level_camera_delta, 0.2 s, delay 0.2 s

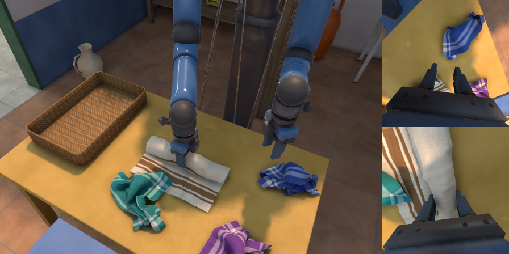R -3 778 597, 4 100 8, 47 -9 88, 47. L 254 658 542, 0 100 0, 28 0 -96, 41. Base. Camera 810, 1 72 69, 100 -2 0

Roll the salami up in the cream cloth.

R517499533518500491496 L500500500 B500500500
